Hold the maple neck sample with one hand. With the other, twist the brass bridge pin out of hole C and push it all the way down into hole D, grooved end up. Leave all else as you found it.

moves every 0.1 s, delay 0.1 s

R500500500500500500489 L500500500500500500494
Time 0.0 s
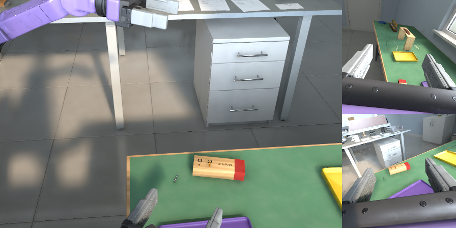C536 R502611341541507591591495459094e451579217 L497574438596511476476494403094e370603467

R504504507498498500500 L503508496502501504500
R511511520496495501474 L507519490504502510490
R519519535493492502500 L512534483507503518500
R526526548490489503484 L516545479509504524491
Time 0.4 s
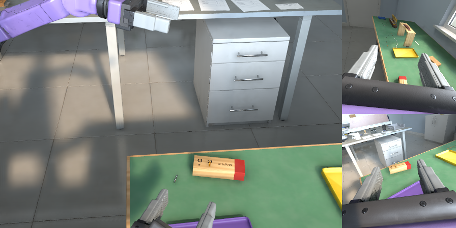C536 R505614346536511593593494464066e457576223 L499579435594521474475496403077e372600468

R529529555489487503500 L517551476511504528500
R530530557488486504483 L516552475512505529491
R530531557488486504500 L514551475512505529500
R531531556487486504484 L513550476512505529491
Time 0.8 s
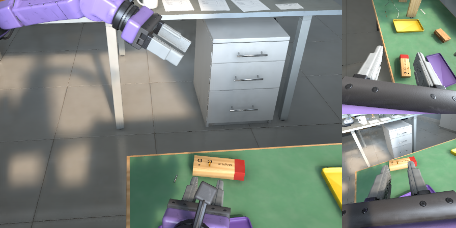C536 R515625365520524595598495480034e473572246 L505597427580554474470500405059e384585470

R531531556487486503500 L513549477512505530500
R531530555487487503490 L513548477512505530491
R528528551488488503500 L513548477512505530500
R525525546490489502495 L512547476512505529491
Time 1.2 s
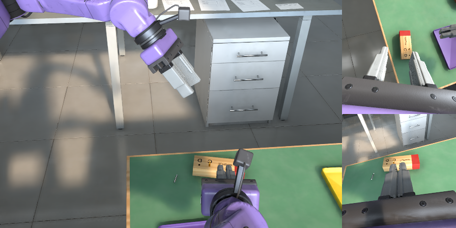C536 R525635384503539592600498498005e479567280 L509614419554582480464502407041e403570464

R520520538492491502500 L511547476512505529500
R516516530494493501500 L511546476512505528493
R510510519496496501500 L511543478511504527500
L511539479510504524496
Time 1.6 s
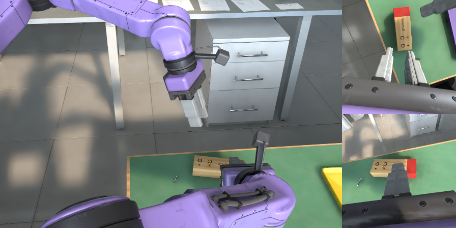C536 R531642396493546589600500508000e479578298 L513630411522597491458501409025e426562450

R502501503 L509532482508503520500
L506525486507503515500
L504516491504502509500
L502508496502501504500
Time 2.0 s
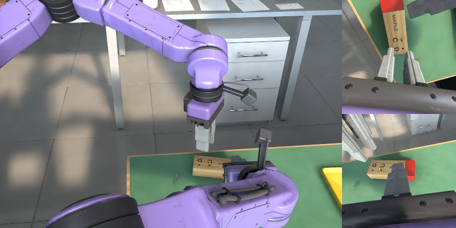C536 R532642397493546588600500508000e479579299 L516640406501600500454500411021e440564438

hold
hold
hold
R500505505
R499513514
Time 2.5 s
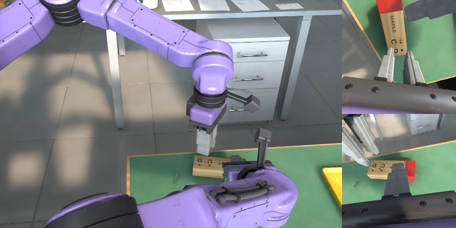C536 R532642397493546588600500508000e479579299 L516640405500600500454500411021e441564437

R498521520
R498524520
R499522514
R499519507
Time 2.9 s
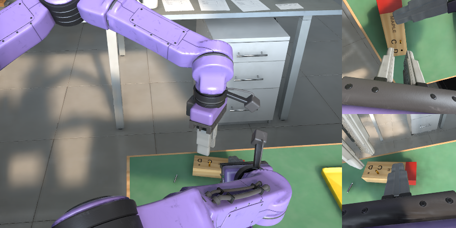C536 R531649403492547588600501508000e478588305 L516640405500600500454500411021e441564437

R499518502499500500500
R499519500
R500517501
R499516501
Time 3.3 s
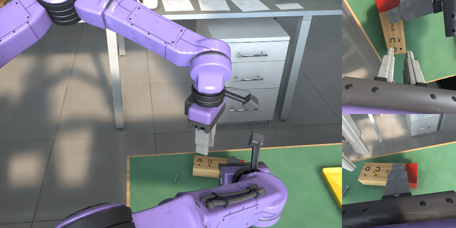C536 R532649404494544589600499508000e478590306 L515640405501600500454500411021e441564437

hold
R498516500
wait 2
L503503501
L505509500
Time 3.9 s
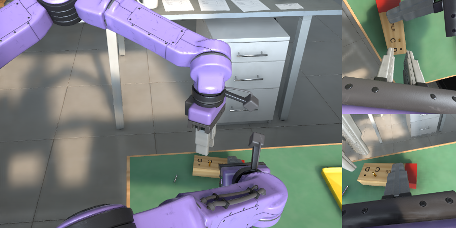C536 R532649404493544590600499508000e478590306 L516640405501600500454500411021e441564437

R499515500 L508516498500500501500
L510522497
R499515500 L510523498500500501494
L507521499500500500500
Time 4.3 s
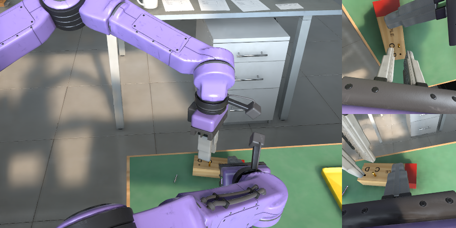C536 R532649404493544589600499508000e478590306 L518646404500600500454500411015e444568435

L505518500500500500497
L503515500
L503512501
L502508501
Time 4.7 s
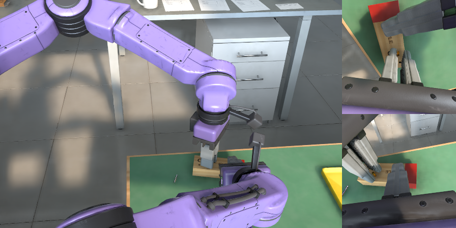C536 R532649404493544589600499508000e478590306 L518651403500600500454500411012e445570434

hold
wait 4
L503503502
L505504502
hold
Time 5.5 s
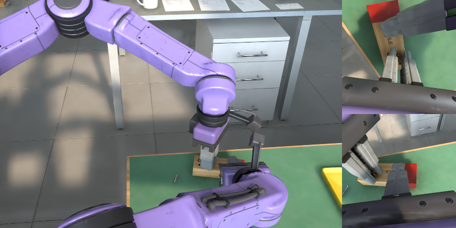C536 R532649404493544589600499508000e478590306 L518651404500600500454500411012e446571435

hold
hold
hold
L502503502500500500488
hold
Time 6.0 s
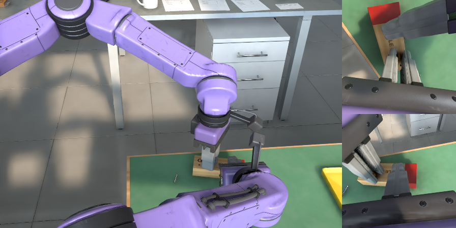C536 R532649404493544589600499508000e478590306 L519652404500600500454500411012e446571434

hold
hold
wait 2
L502502502500494501500
L502501502500481501500
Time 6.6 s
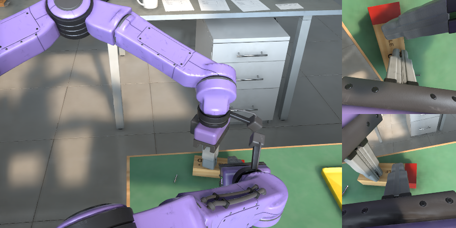C536 R532649404493544589600499508000e478590306 L519652404500600500455500410002e446571434

L502500502500469500500
L502500502500463500500
L503499502500461500500
L503499502500460500500
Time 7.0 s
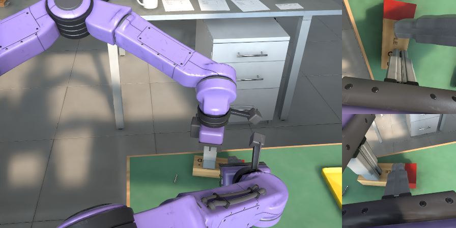C536 R532649404493544589600499508000e478590306 L519652404500600500493500400002e446571434

L503499502500460500500
L503499502500460500500
L503499502500460500500
L503499502500460500500
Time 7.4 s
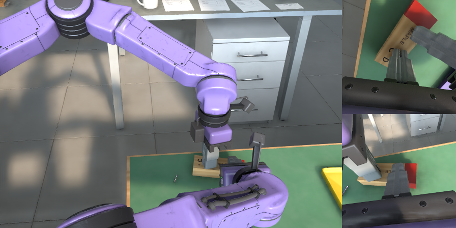C536 R532649404493544589600499508000e478590306 L519651404500600500540500408002e446571434

L503499502500460500500
L503499502500460500500
L503499502501472500500
L502499502501497500500
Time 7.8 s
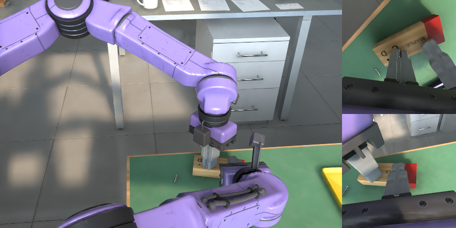C536 R532649404493544589600499508000e478590306 L519651404500600499576500435002e446570434

L502498502501521500500
L502498502500535500500
L502498502500540500500
L503498502500541500500
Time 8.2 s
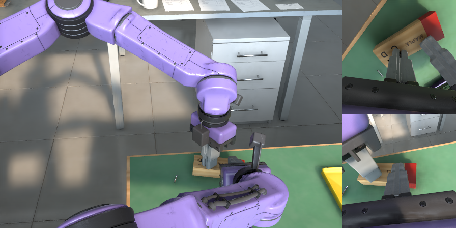C536 R532649404493544589600499508000e478590306 L519651404500600500553500415003e446571434

L503498501500541500500
L503498501500540500500
L503498501500540500500
L503498501500540500500
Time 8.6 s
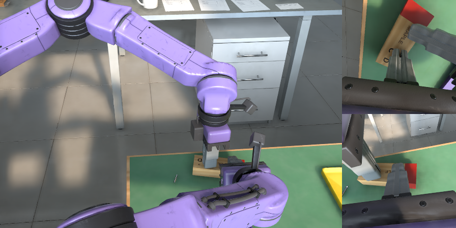C536 R532649404493544589600499508000e478590306 L519651404500600500508500400003e446571435

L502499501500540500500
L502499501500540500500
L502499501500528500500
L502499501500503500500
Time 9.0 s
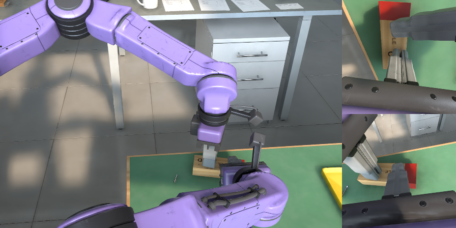C536 R532649404493544589600499508000e478590306 L519651404500600500463500407003e445571435

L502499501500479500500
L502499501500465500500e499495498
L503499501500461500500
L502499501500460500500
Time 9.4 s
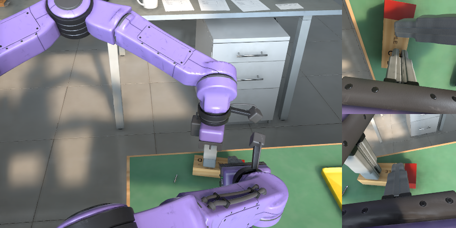C536 R532649404493544589600499508000e478590306 L519650404500600500493500400004e445570434

L502502501500460500500
L502502501499460500500
L502502501499460501500
L502502501499460501500
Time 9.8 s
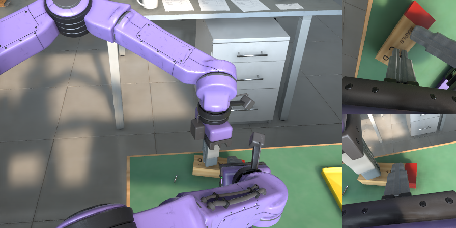C536 R532649404493544589600499508000e478590306 L519650404501600500540500408002e445570434

L502502501500460501500
L502502501500461500500
L502502501500473500500
L502502501500497500500
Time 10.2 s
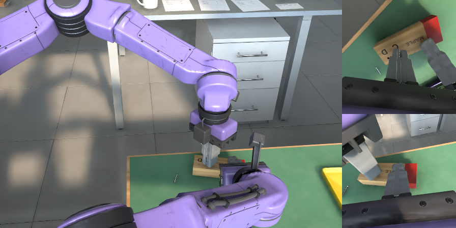C536 R532649404493544589600499508000e478590306 L519650404501600500576499435002e445569434

L502501501500521501500
L502501501500535501500
L502501501500539501500
L502501501500540500500
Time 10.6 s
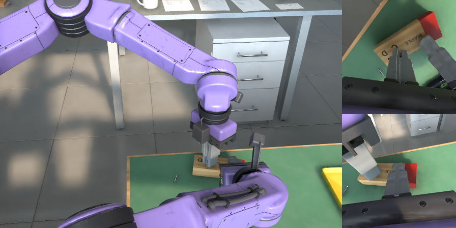C536 R532649404493544589600499508000e478590306 L519650404500600500552500415003e445570434

L502501501500540500500
L502501501500540500500
L502501501500540501500
L502501501500540501500
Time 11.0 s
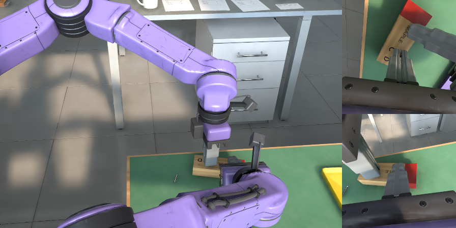C536 R532649404493544589600499508000e478590306 L519649404501600500507500400003e445570435

L502501501500539501500
L502501501500539500500
L502501501500533500500
L502501501500521500500
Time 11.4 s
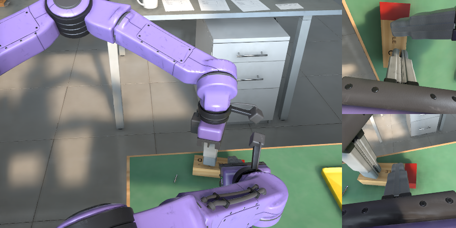C536 R532649404493544589600499508000e478590306 L519649404501600500462501408003e445570435

hold
hold
L502501501499501501500
hold
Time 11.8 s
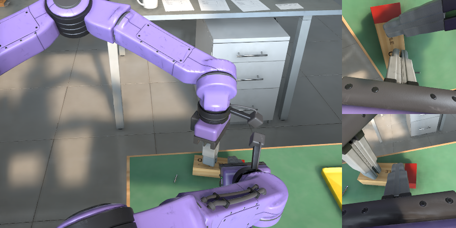C536 R532649404493544589600499508000e478590306 L519649404501600500455501411003e445570435

hold
hold
L502501501500486500500
L502501501500473500500
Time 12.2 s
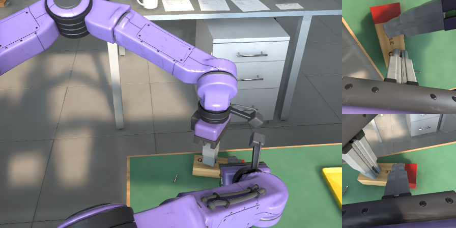C536 R532649404493544589600499508000e478590306 L519649404500600500457500410003e445571435

L502501501500463500500
L502501501500461501500e500496497
L502501501500460501500
L502501501500460501500
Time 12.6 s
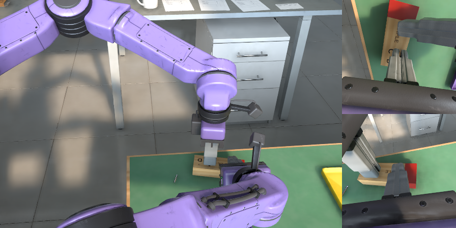C536 R532649404493544589600499508000e478590306 L519649404500600500501500400003e445570434

L502501501500460500500
L502501501500461500500
L502501501500461500500
L502501501500461501500
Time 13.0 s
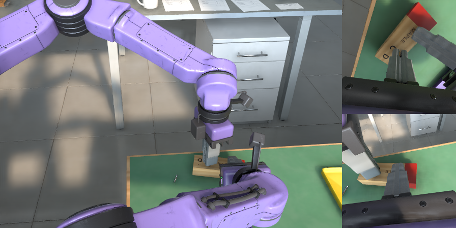C536 R532649404493544589600499508000e478590306 L519649404501600500547500411003e445569434

L502502501500460501500
L502502501500465500500
L502502501500487500500
L502502501500512500500
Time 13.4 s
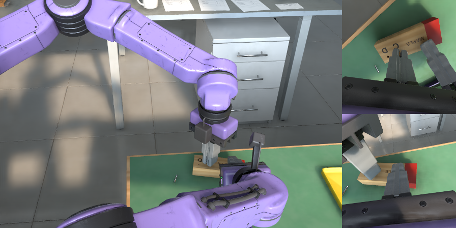C536 R532649404493544589600499508000e478590306 L519649404501600501577500436003e445569434

L502501501499531501500
L502501501500538501500
L502501501500540501500
L502501501500540500500
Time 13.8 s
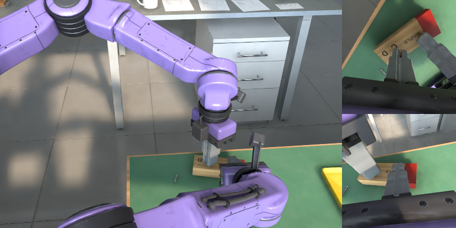C536 R532649404493544589600499508000e478590306 L519649404500600500546500411003e445570434

L502501501500540500500
L502501501499540500500
L502502501500539501500
L502502501500539501500
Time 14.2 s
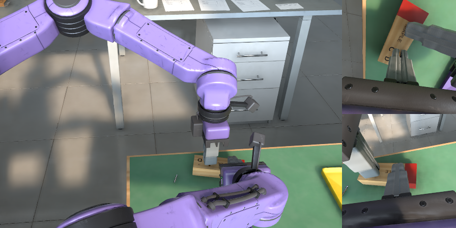C536 R532649404493544589600499508000e478590306 L519649404501600500500500400003e445570435

L502502501500539501500
L502501501500538500500
L502501501500527500500
hold
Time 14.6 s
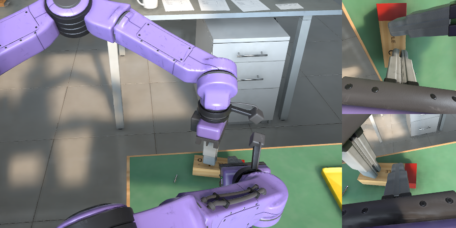C536 R532649404493544589600499508000e478590306 L519649404501600500457501410003e445570435

hold
hold
hold
L502501501499487501500
L502501501499473501500
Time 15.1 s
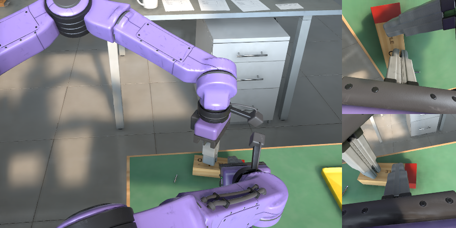C536 R532649404493544589600499508000e478590306 L519649404501600500455501411003e445570435

L502501501499463501500e500496497
L502502501500461500500
L502502501500461500500
L502502501500460500500
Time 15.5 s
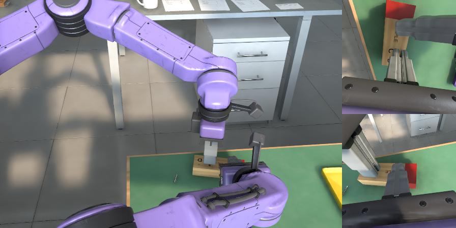C536 R532649404493544589600499508000e478590306 L519648404501600500495500400003e445569434

L502502501500460501500
L502502501500460501500
L502502501500461501500
L502502501500461500500
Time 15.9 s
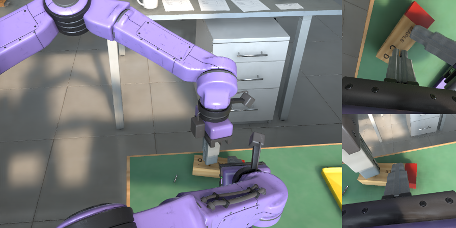C536 R532649404493544589600499508000e478590306 L519648404500600500542500409003e445569434

L502502501500461500500
L502502501499465500500
L502502501499486501500
L502502501500512501500
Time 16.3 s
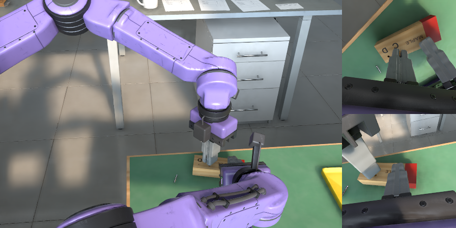C536 R532649404493544589600499508000e478590306 L519648404501600500576500436003e445569434

L502502501500531501500
L502502501500538500500
L502502501500540500500
L502502501500540500500
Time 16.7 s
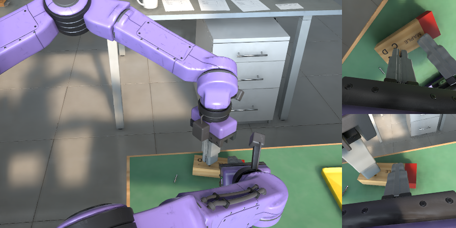C536 R532649404493544589600499508000e478590306 L519648404501600500551500414003e445569434

L502502501500540501500
L502502501500539501500
L502502501500539501500
L502502501500540501500
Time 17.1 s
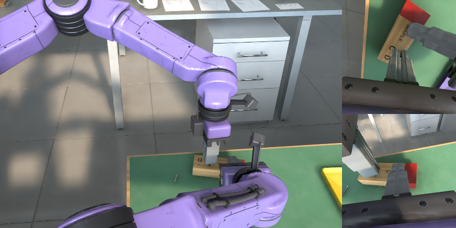C536 R532649404493544589600499508000e478590306 L519648404500600500506500400003e445569434

L502502501500540501500
L502502501500538501500
L502502501499526500500
L502502501499513500500
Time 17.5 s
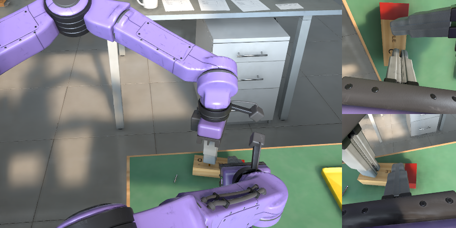C536 R532649404493544589600499508000e478590306 L519648404500600501460501408003e445570435

hold
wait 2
L502501501
L502500501
L502499501
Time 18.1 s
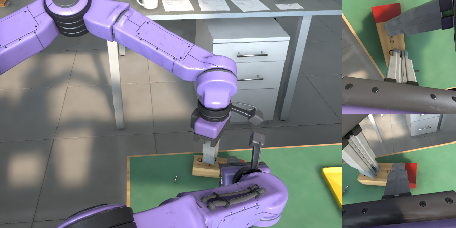C536 R532649404493544589600499508000e478590306 L519648404501600500455500411003e445570435

L502499501
L501499501
L499500502
L494501503
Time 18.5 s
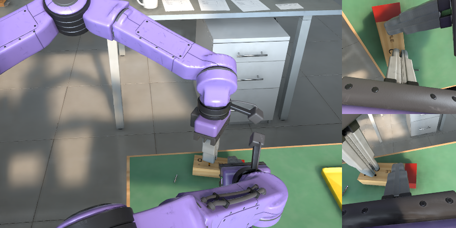C536 R532649404493544589600499508000e478590306 L519647404501600500455500411003e444569435

L490502503
L489502503
L490503503
L494503503
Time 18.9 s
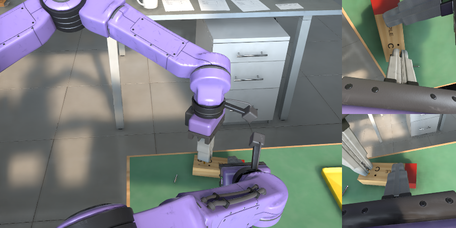C536 R532649404493544589600499508000e478590306 L515646404501600500455500411003e442568438

L497503502
hold
hold
hold
